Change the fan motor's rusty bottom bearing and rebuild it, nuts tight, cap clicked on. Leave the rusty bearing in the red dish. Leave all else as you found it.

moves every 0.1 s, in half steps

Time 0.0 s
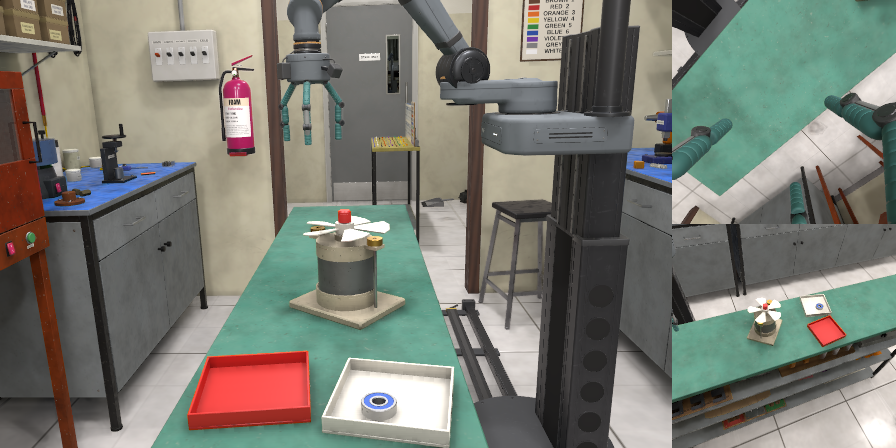C514 R483530575499600500495500400128e537433588

hold
B500502500
B500509500
B500517500
B500527500
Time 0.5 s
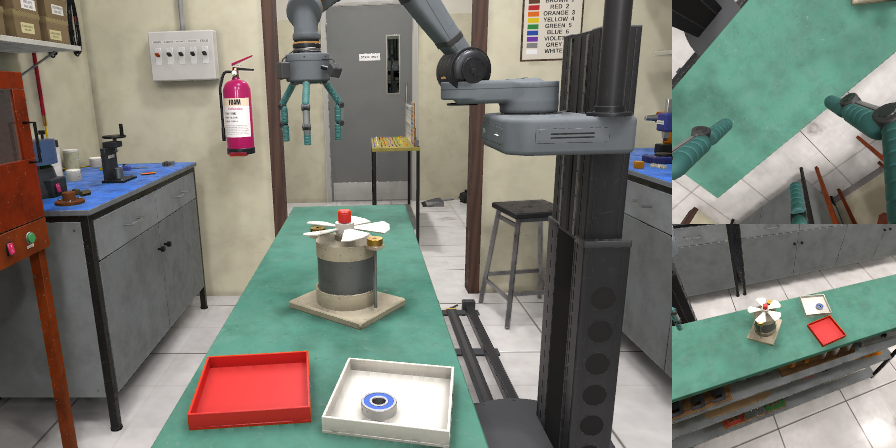C514 R483530571499600499495499400128e537433585

B500535500
B500543500
B500549500
B500555500
B500561500
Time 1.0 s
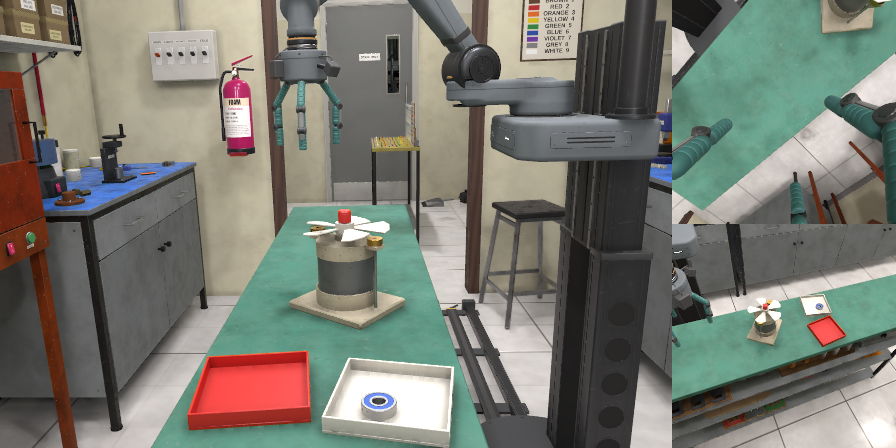C514 R482530545499600499495499400128e535433561

B500565500
B500567501
B500570501
B500571500
B500571500
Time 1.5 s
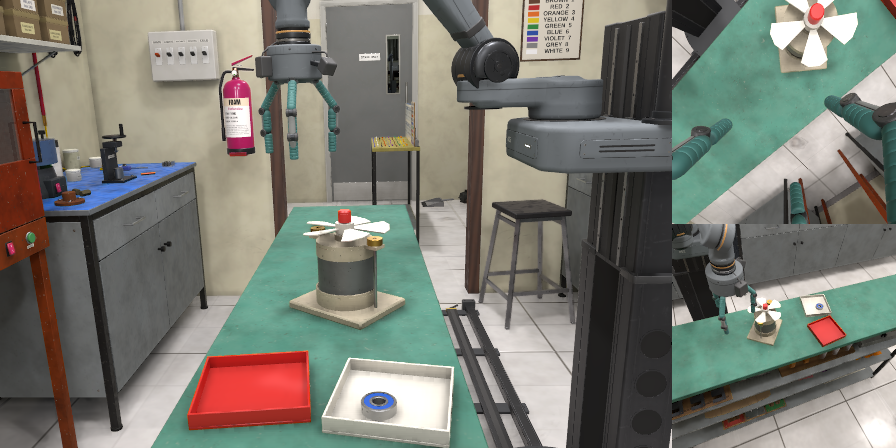C514 R480530508499600500495500400128e534433525

B500570500
B501568500
B501564500
B500560500
B500554500
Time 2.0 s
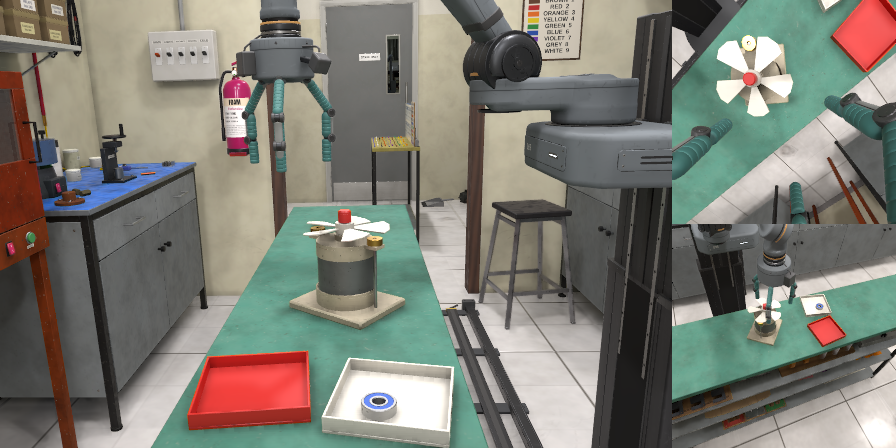C514 R478530473499600500495500400128e532433489

B500547500
B500541500
B500534500
B500526500
B500517501
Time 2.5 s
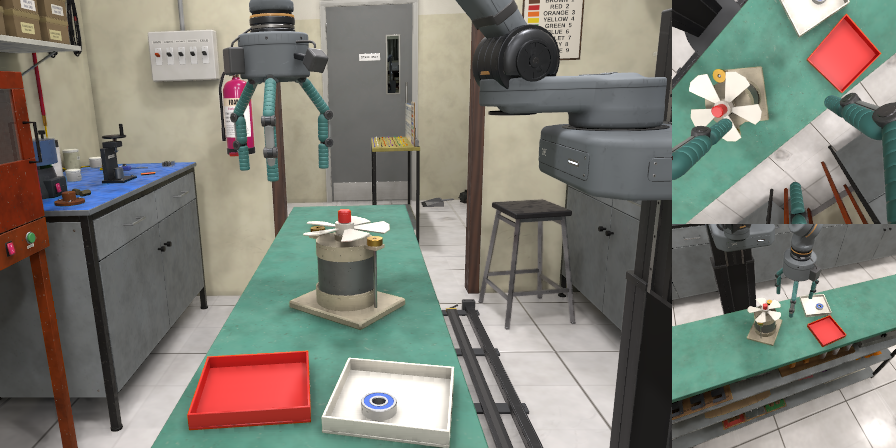C514 R477530454499600500495500400128e531433468

B500508500
hold
hold
hold
hold
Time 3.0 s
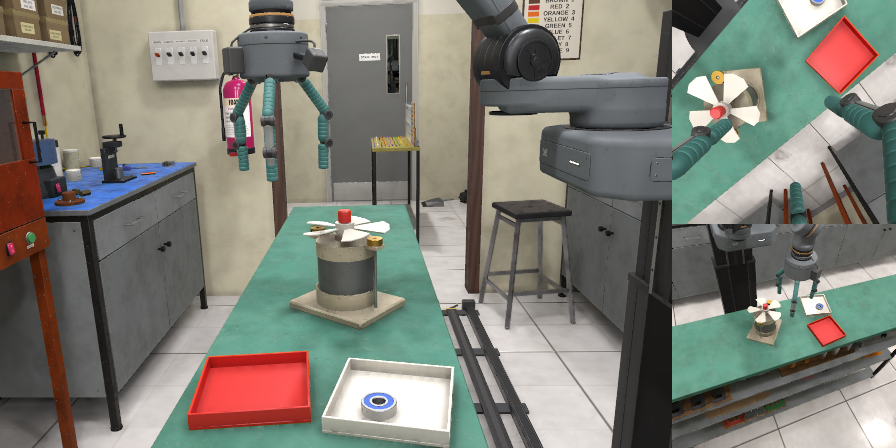C514 R477530454499600500495500400128e531433467

R500500498
E488498
E461495
E429490
E405487
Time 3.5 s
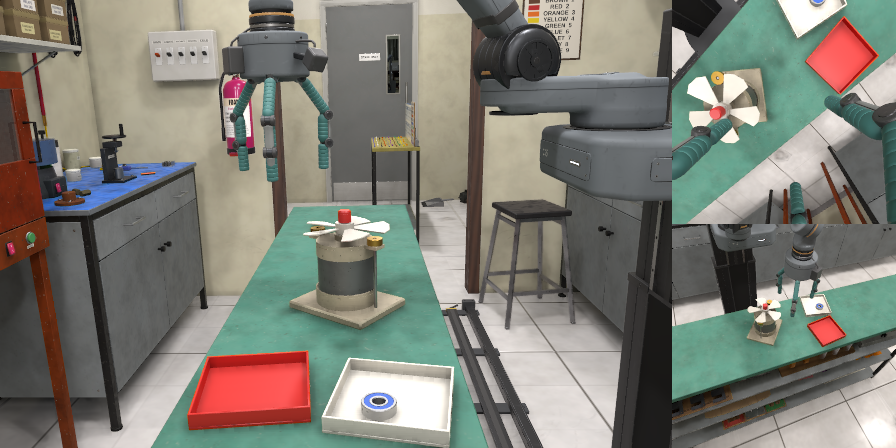C514 R477530453499600500495500400128e531433466

E401486
E418488
E449493
hold
hold
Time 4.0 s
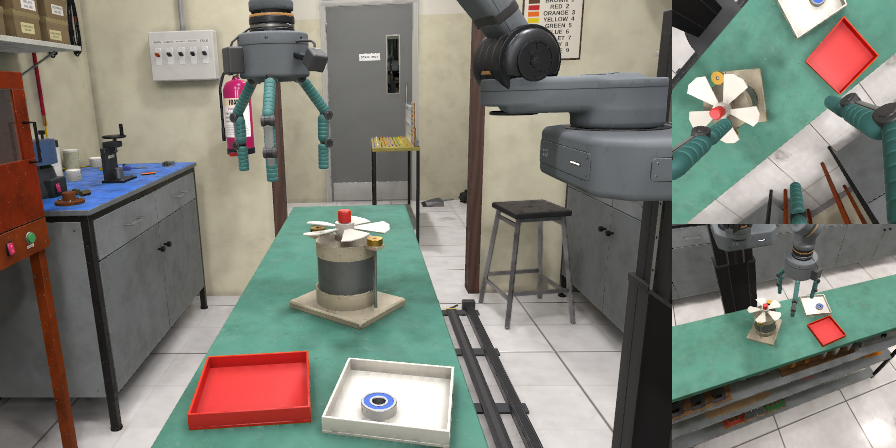C514 R477530453499600500495500400128e531433466

hold
hold
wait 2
R517502514500512500460
R537504530500526500460
R560510550500538500460
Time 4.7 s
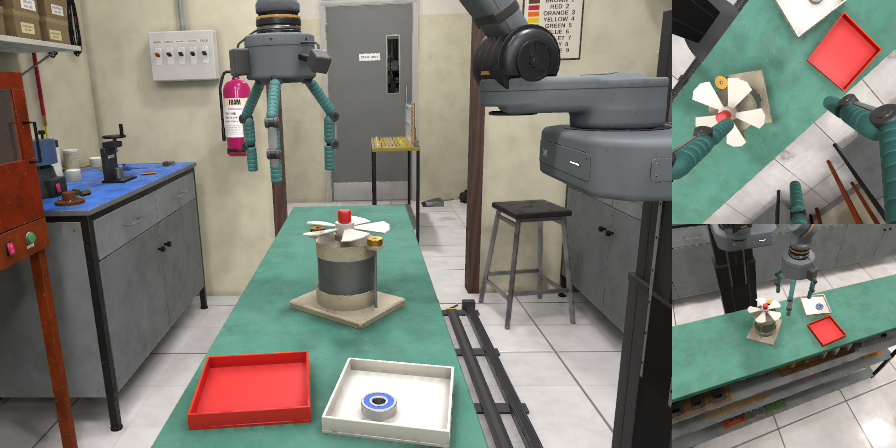C514 R481531456499600500486500401122e534431468

R576518562500546500460
R581530565501550497460
R576540560501548497460
R554544544501540497460
R531538524499530498460
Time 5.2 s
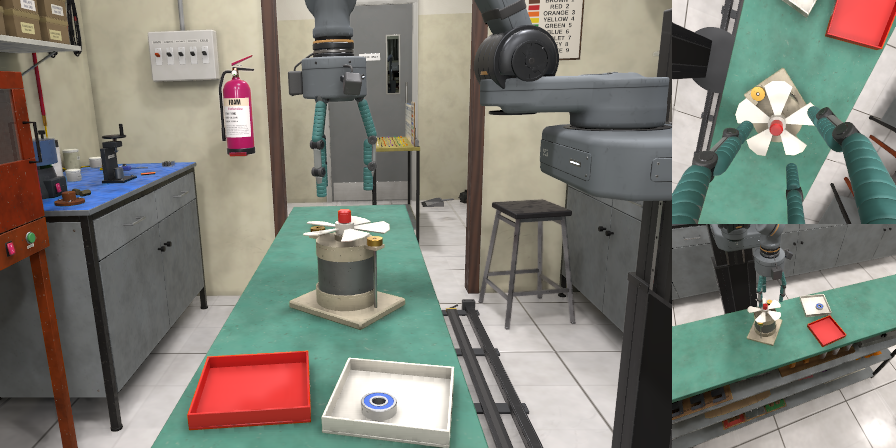C514 R499539472499600500447500415079e544426477

R513522508499516498460
R505508503502506499500
hold
hold
hold
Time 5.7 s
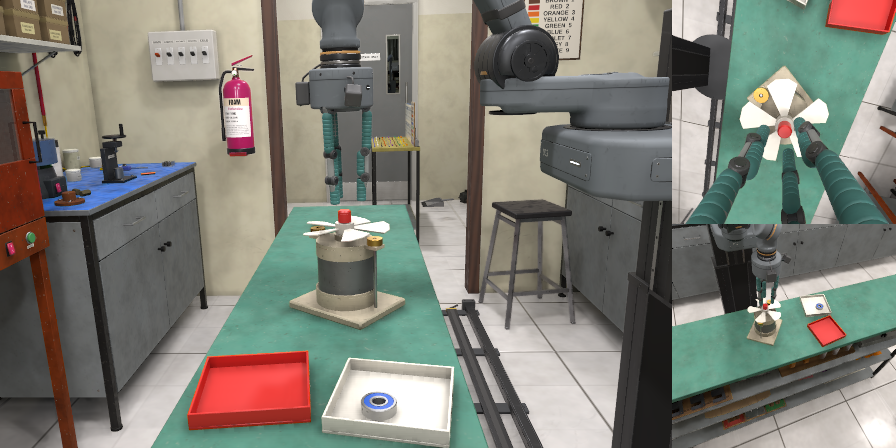C514 R501542473500600500440500420039e543426477

R498500501
hold
hold
hold
R499518504
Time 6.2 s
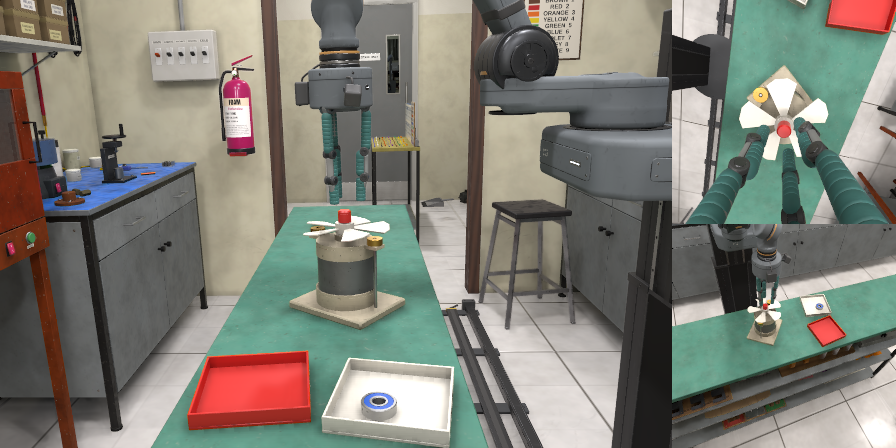C514 R501542473500600501440500420039e543426477

R500536506
R499540504
R500532500
R500518500
R500506500
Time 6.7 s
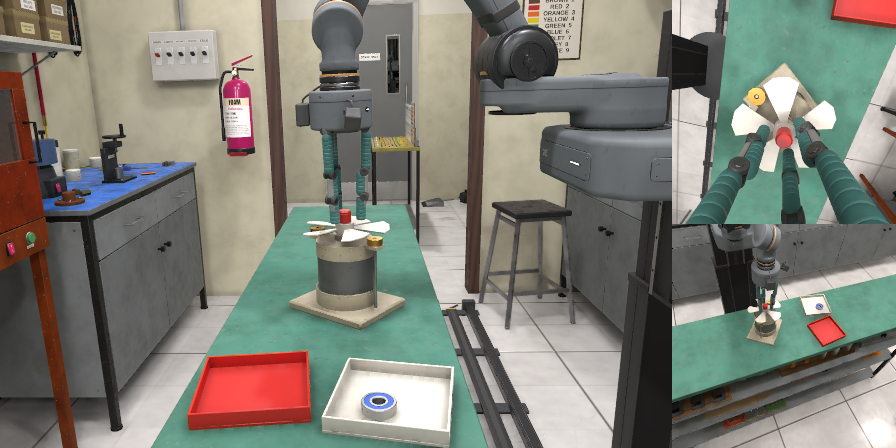C514 R501550474500600501440501420039e537430477

hold
R500500500500500500474
hold
hold
hold
hold
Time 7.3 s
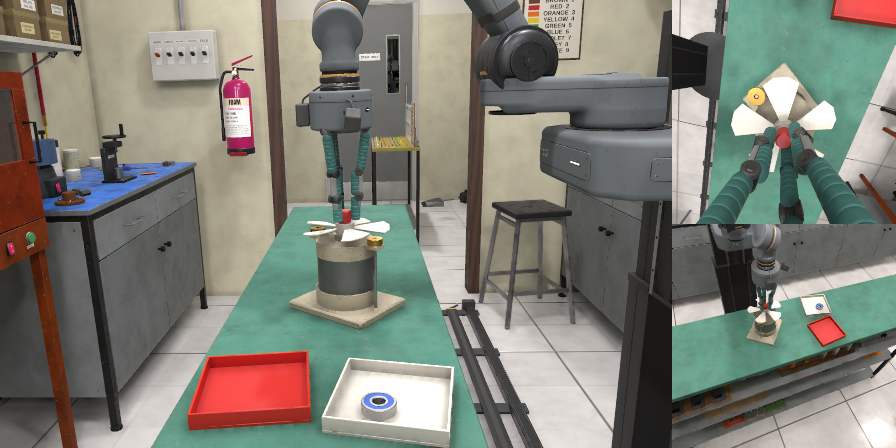C514 R501550474500600501440500420021e537430477

hold
hold
hold
hold
R500500500500500500490
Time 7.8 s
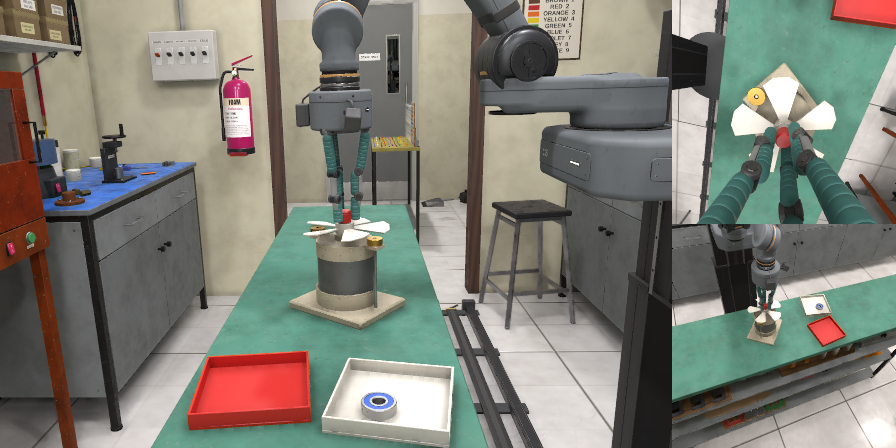C514 R501550474500600500440500420020e537430477

hold
hold
hold
hold
R500490500
R500482500
